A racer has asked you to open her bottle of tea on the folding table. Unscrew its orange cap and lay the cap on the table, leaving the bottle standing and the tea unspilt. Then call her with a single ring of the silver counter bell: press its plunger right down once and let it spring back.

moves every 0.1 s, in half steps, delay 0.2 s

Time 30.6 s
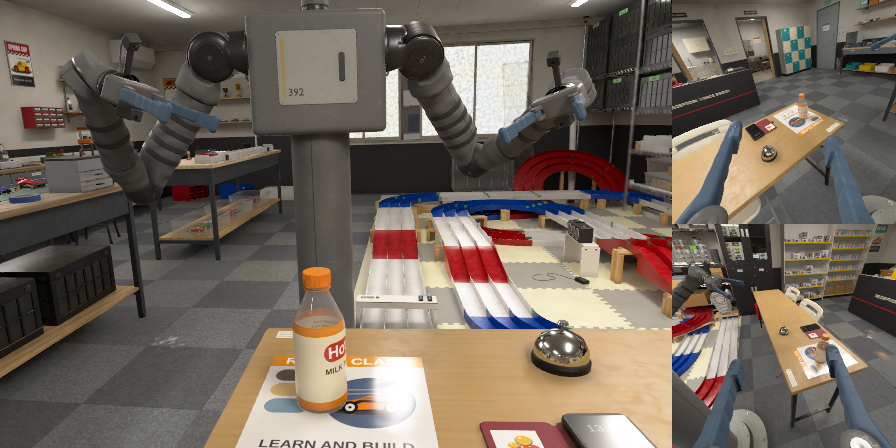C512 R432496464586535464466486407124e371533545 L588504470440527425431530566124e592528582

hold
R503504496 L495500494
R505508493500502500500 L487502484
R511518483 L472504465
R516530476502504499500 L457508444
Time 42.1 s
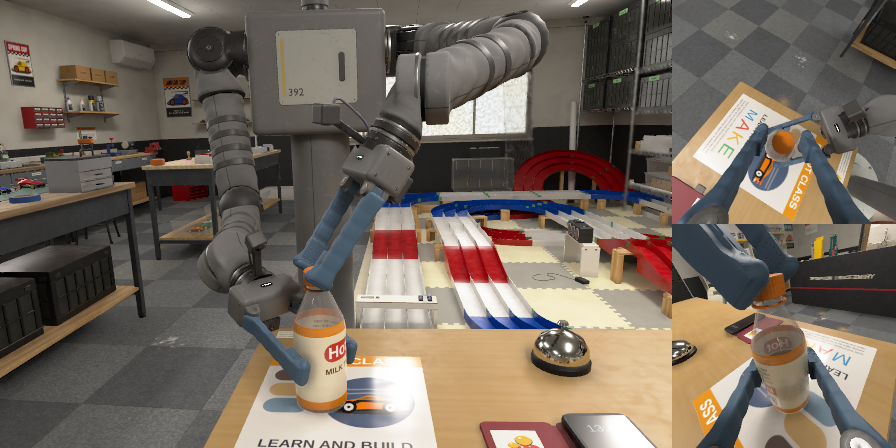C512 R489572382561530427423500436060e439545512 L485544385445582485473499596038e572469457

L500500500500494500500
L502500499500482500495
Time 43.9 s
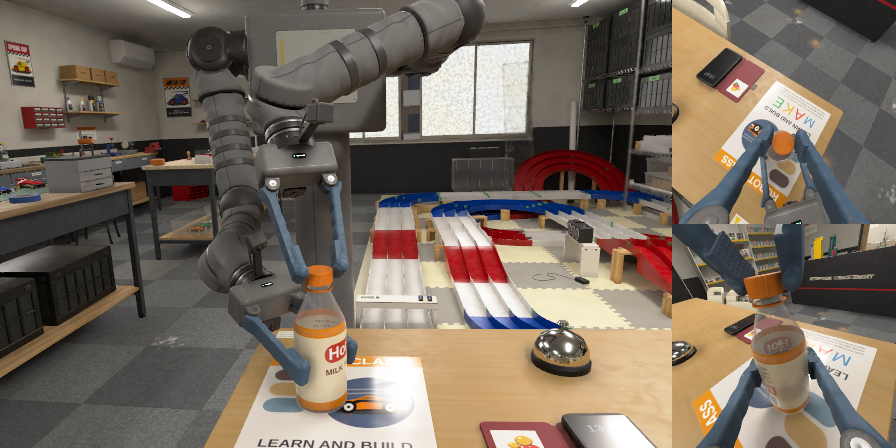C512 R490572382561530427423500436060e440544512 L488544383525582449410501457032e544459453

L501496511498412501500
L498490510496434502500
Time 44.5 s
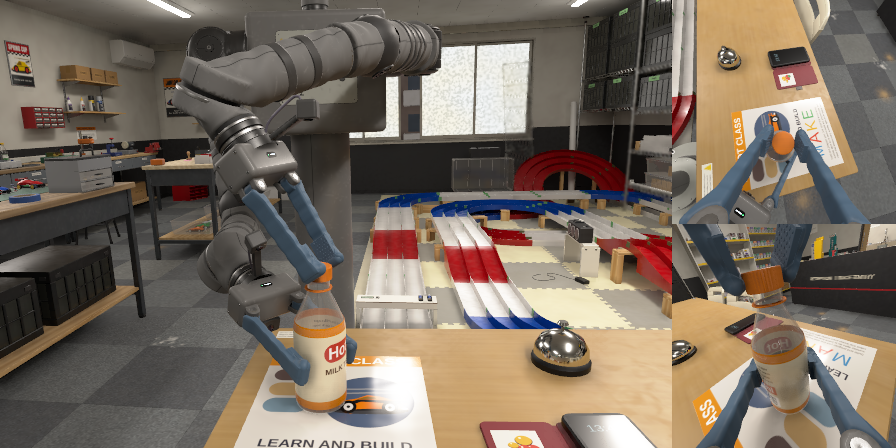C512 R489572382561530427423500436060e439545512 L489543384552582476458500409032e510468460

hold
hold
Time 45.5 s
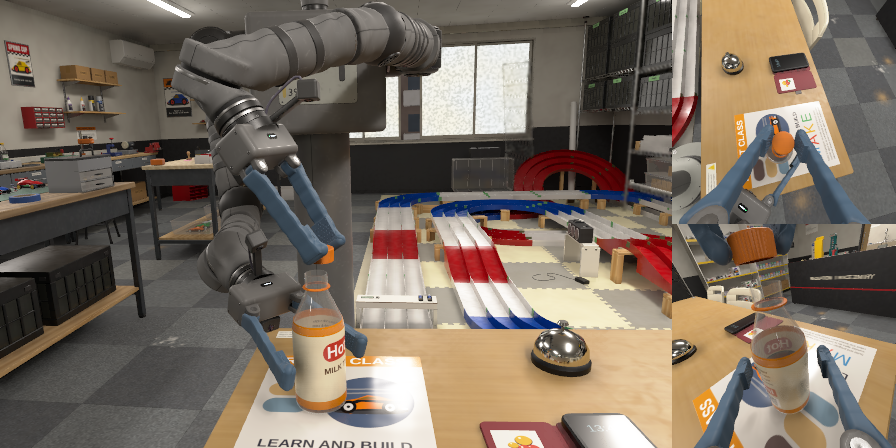C512 R489572382561531427423500436100e439545513 L491536384551582474455499411032e513464459

R489494513 L617522524503534501500e679474483
R475488529 L625546527503530501500
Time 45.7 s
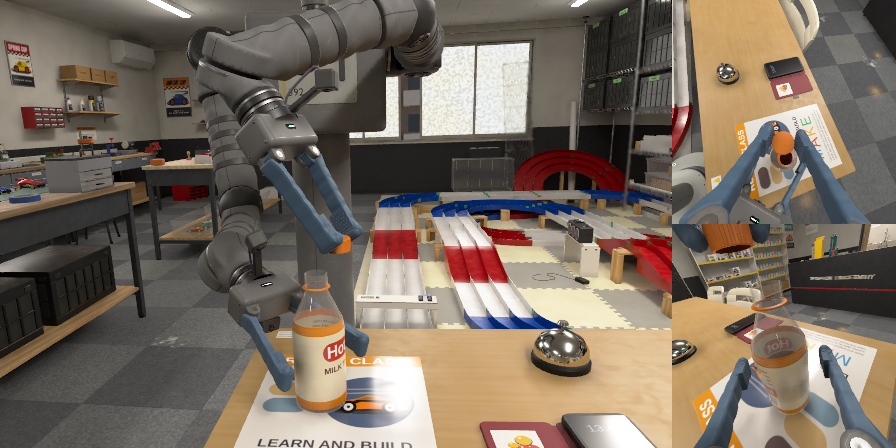C512 R489572382561531427423500436106e439545512 L497534385549581469447500415032e525457455

R460478544500500500508 L624562525500528500500
R442468562504500503500 L617576524500528500500
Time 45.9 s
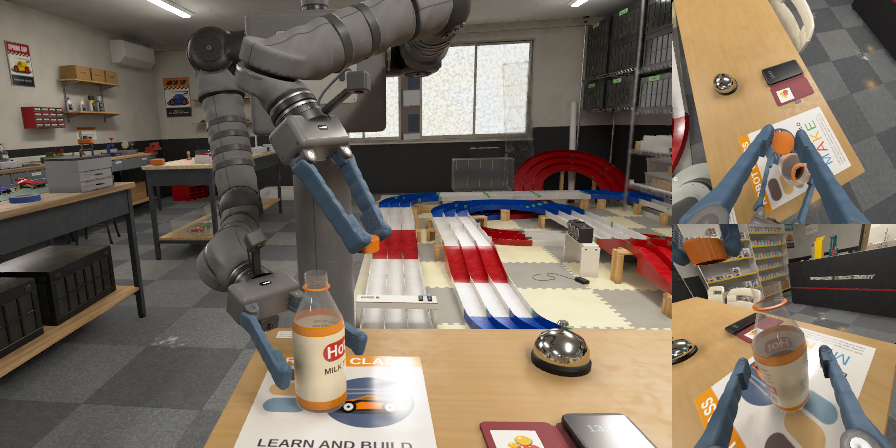C512 R489572383561531427423500436106e439545513 L506536387546582465439500420032e538454453

R428456574507500505505 L610588524500526500500
R418446580512500510500e446518565 L600602522503526501500
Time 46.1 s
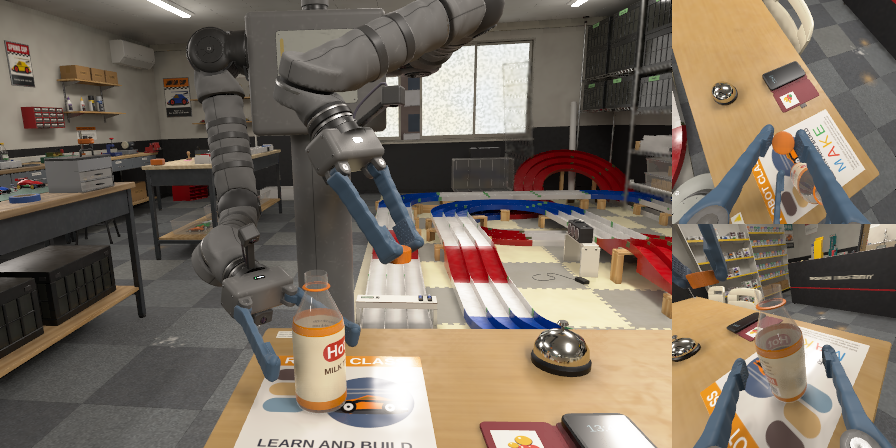C512 R485570387561531427423500436114e437546516 L516541389543582462433500425032e551455453

R410438579518500513505e435514552 L587612520501526502500
R412436569520500517500e430508530 L571622515500528500500
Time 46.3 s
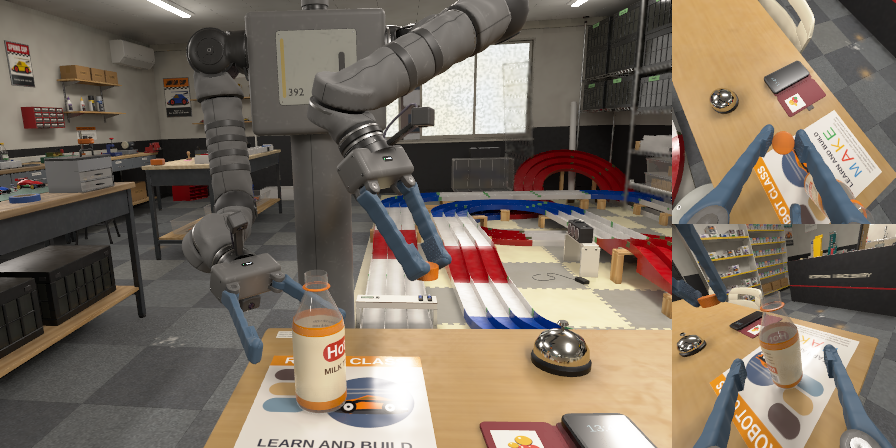C512 R480567393560533427423500436119e434548522 L525548391540582459428500430032e562457454

R421438555520500517500e427502511 L556630511500528500500
R437450540515500512500e436498498 L538628507500524500500
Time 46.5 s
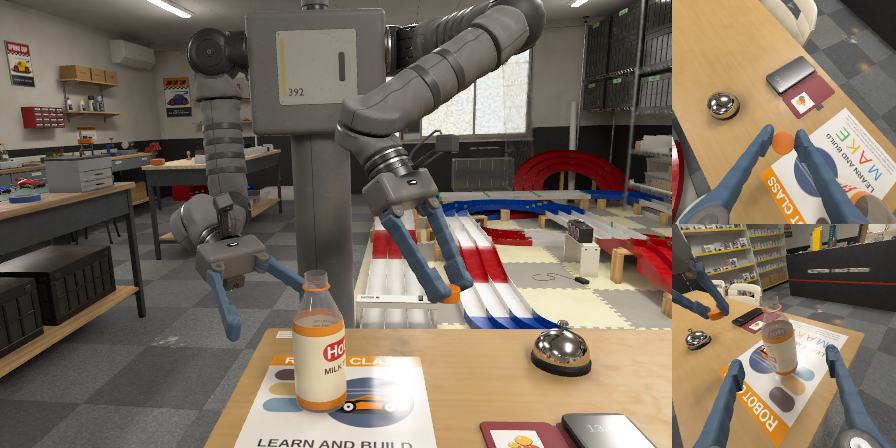C512 R473562399559539429423500436124e430549527 L531557392537582456424500435032e569461456

R455460526512498510500e450496490 L523618506
R472474515 L511594503
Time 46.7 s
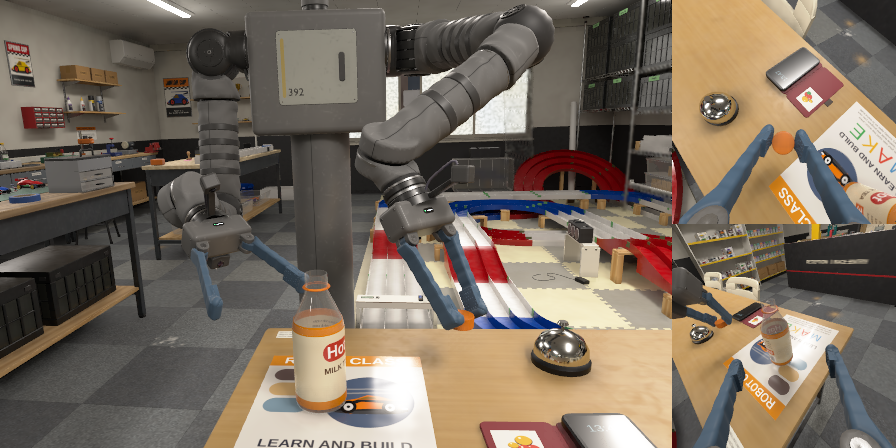C512 R466557403557545431423500436124e424550528 L536567393534582454419500441032e574467458

L504568503498504501500
R493496504503500501500 L501542502
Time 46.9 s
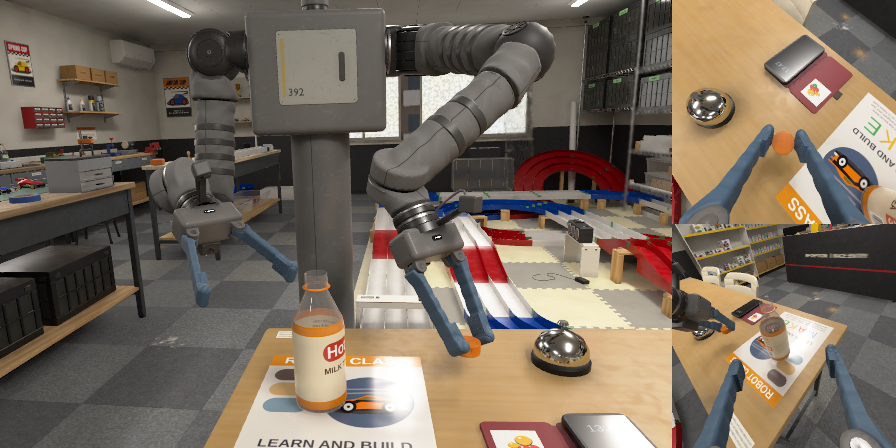C512 R463554405556549433423500436124e420549528 L538576393532582453417501445032e575473459

hold
hold
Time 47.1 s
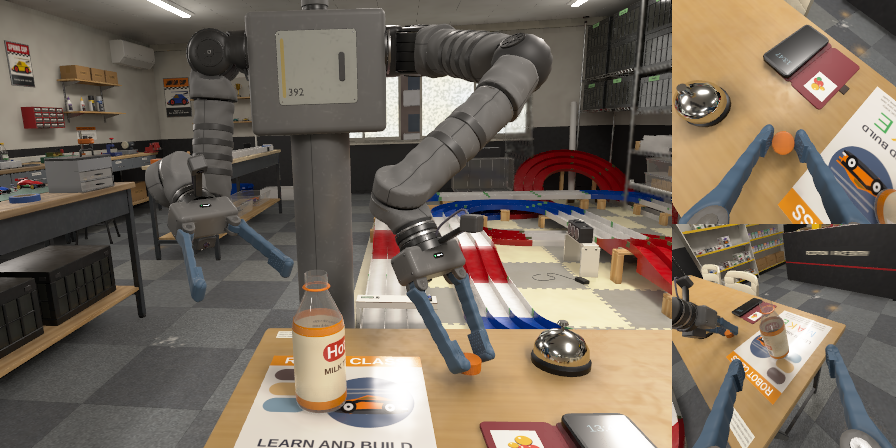C512 R462553406556550433423500436124e418549527 L538582394531582452416500446032e575478460

hold
hold
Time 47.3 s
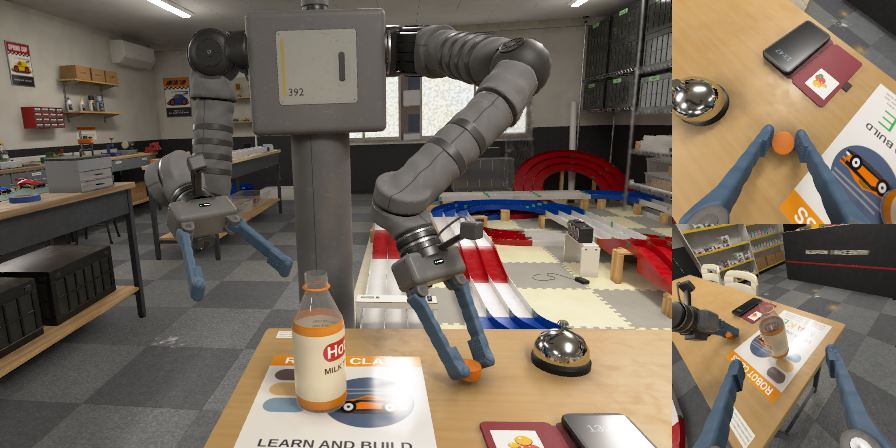C512 R461553406556550433423500436124e417549527 L538583394531582452416500446032e575479460

L500502500
L500506500
L499510498
L499510498
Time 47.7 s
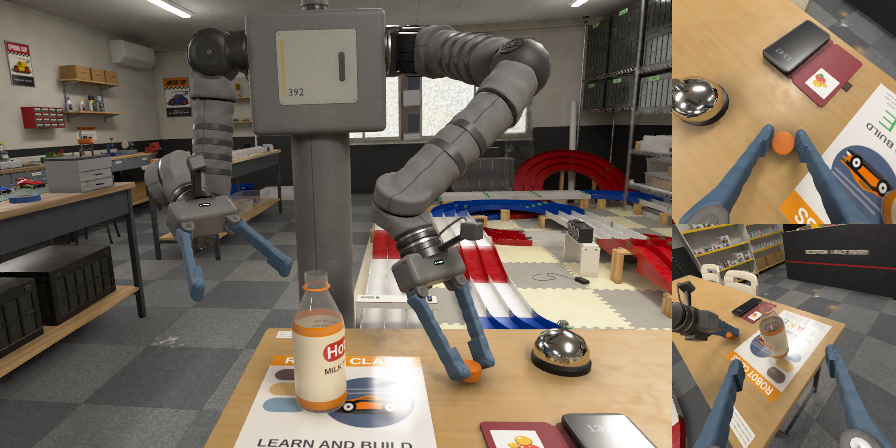C512 R461553406556550433423500436124e417549527 L538583394531582452416500446032e575480460

L500510500
L500510500
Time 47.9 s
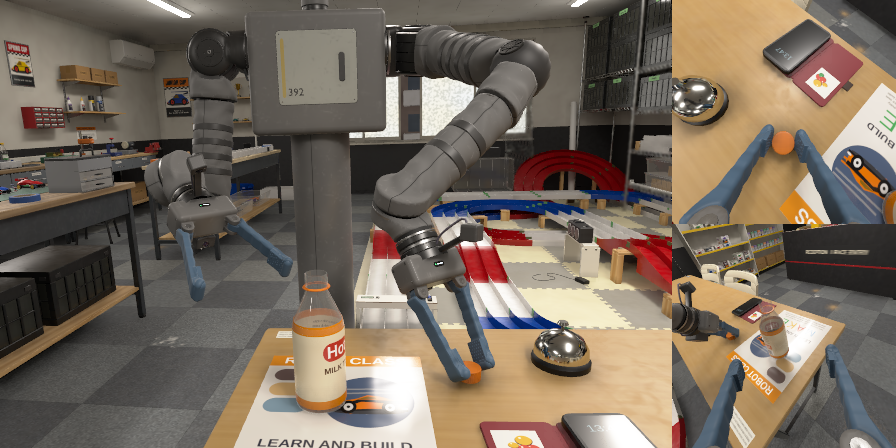C512 R461553406556550433423500436124e417549527 L538584394531582452416500446032e574480460

L501512502
L500500500
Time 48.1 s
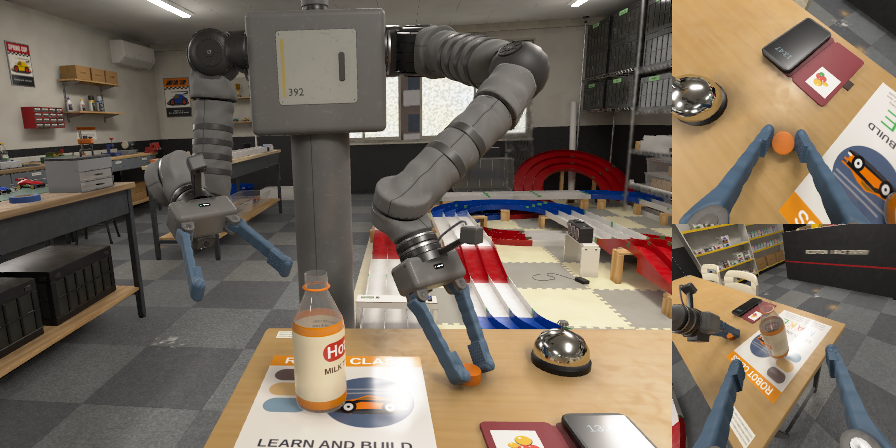C512 R462553406556550433423500436124e417549527 L538585393531582452416500446032e574481460

hold
hold
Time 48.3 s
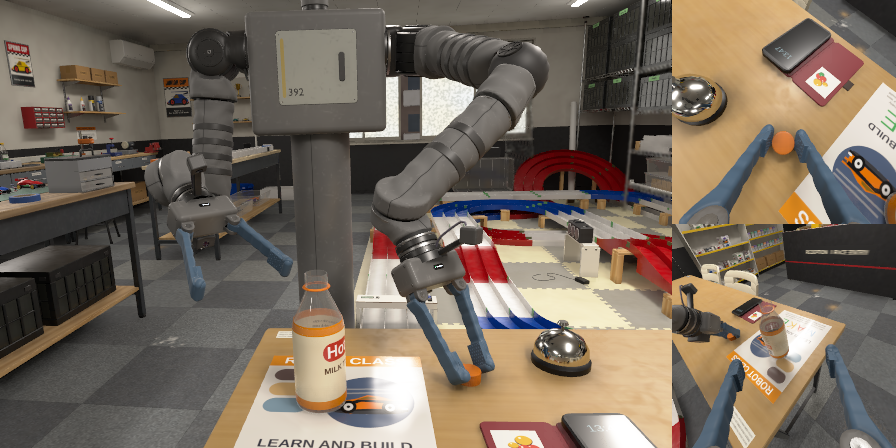C512 R462553406556550433423500436124e417549527 L538585393531582451416500446032e574481460

hold
hold
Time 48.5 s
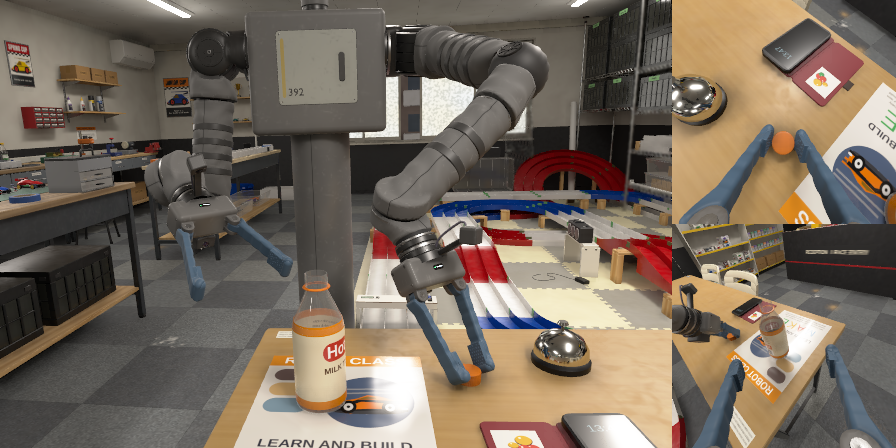C512 R462553406556550433423500436124e417549527 L538585393531582452416500446032e574481460

hold
L501500502500500500524
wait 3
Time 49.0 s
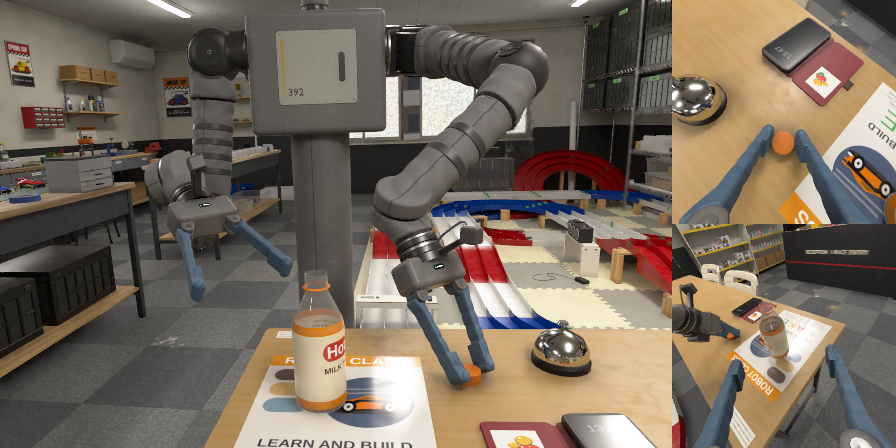C512 R462553406556550433423500436124e417549527 L538585393531582452416500446032e574481460

hold
hold
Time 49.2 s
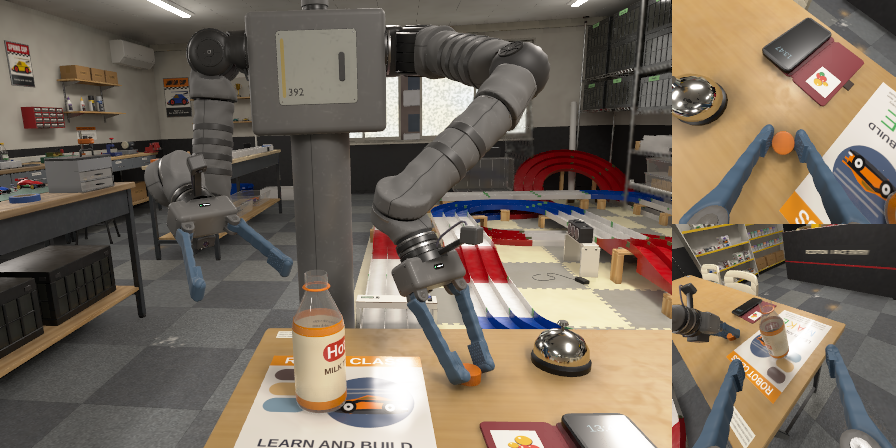C512 R462553406556550433423500436124e417549527 L538585394531582452416500446033e574481460

hold
hold
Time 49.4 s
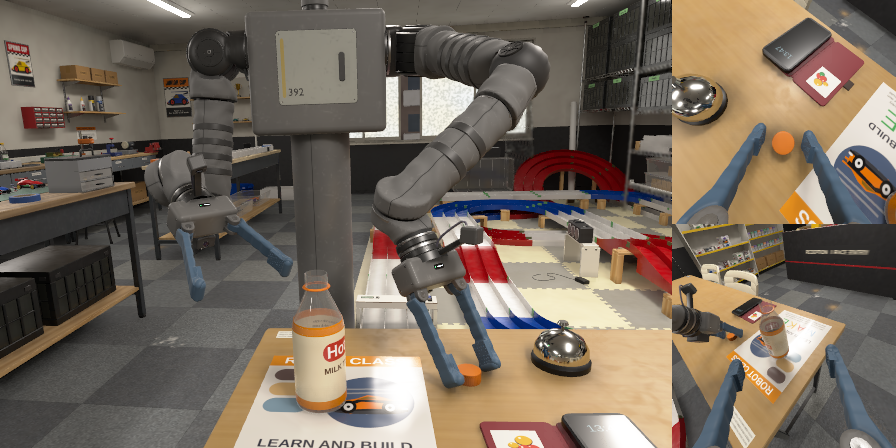C512 R462553406556550433423500436124e417549527 L538585394531582452416500446056e574481460

L500490500
L500478500
L502454499500502500500
L504436500500506500500
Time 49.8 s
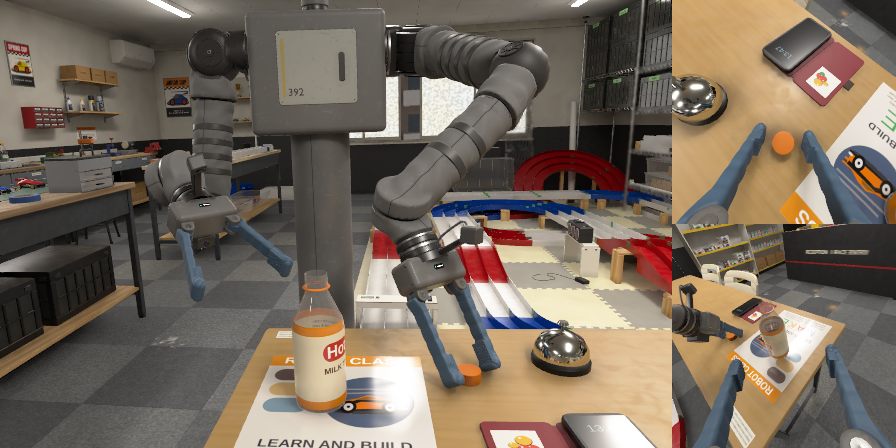C512 R462553406556550433423500436124e417549527 L538585394531582452416500446056e574481460

L510424502500518500500
L518422504499530498500
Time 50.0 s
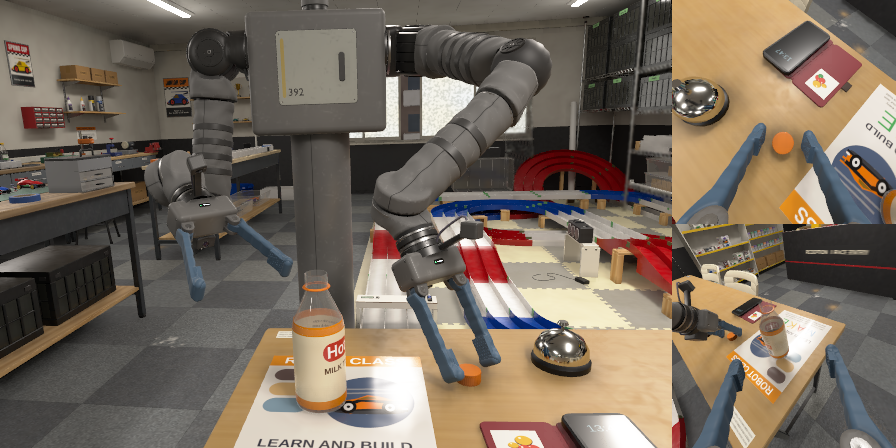C512 R462553406556550434423500436124e417549527 L538582394531582452416500446056e575479460

L529426507497540499500
L537430510497546499500
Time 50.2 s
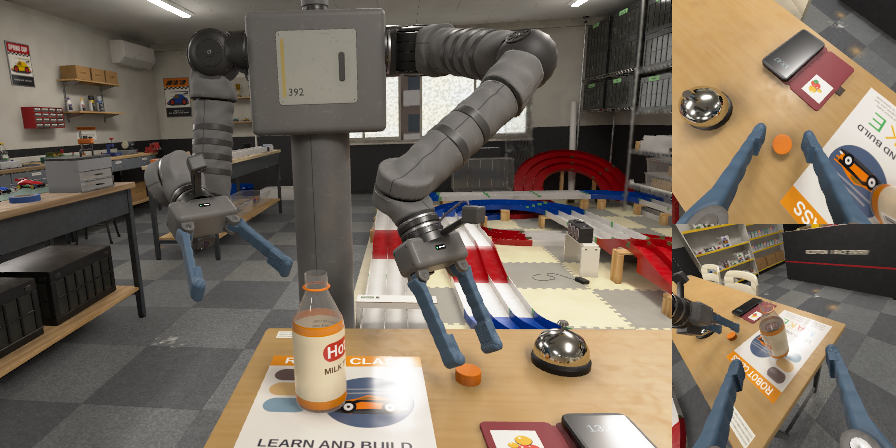C512 R461553406556550434423500436124e417549527 L538576394529582451414500449056e578475460

L550438514497548499500e603444554
L560444516497548499500e607448566
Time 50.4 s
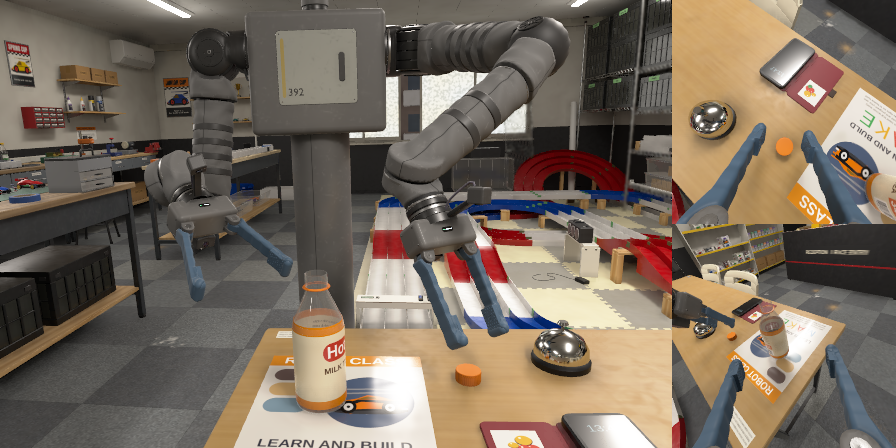C512 R462553406556550434423500436124e417549527 L540570394525581447410500457056e584470462

L572454521498548501500e611456577
L580464523498548501495
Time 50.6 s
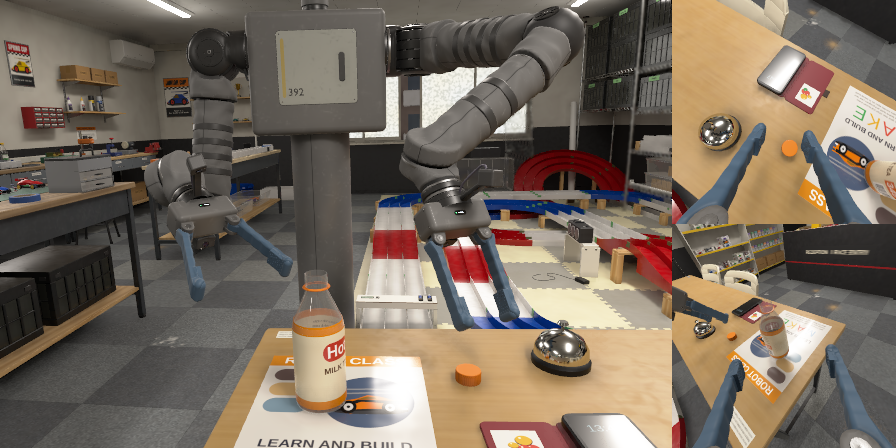C512 R462553406556550434423500436124e417549527 L544565395518581444405500470056e592466466

L586476527498548501500e611488604
L588484526496548502492e606508611
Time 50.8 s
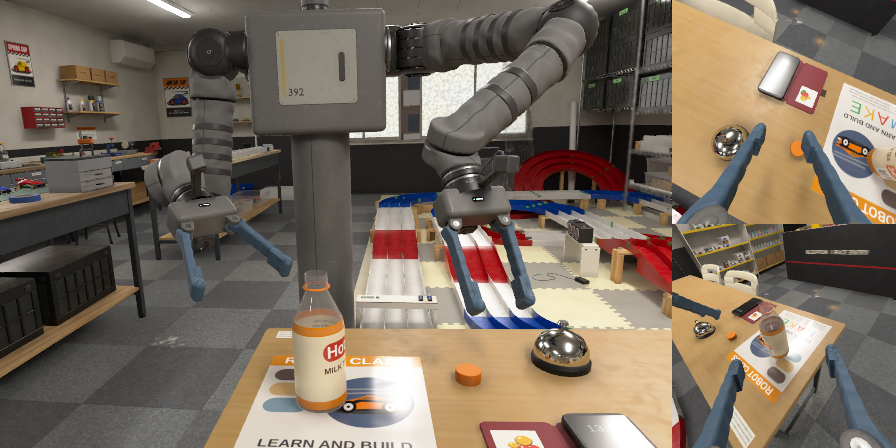C512 R461553406556550434423500436124e417549527 L549561396510581442402500482056e601462471

L587498524496548500500e594522613
L582508522496548500500e576526602
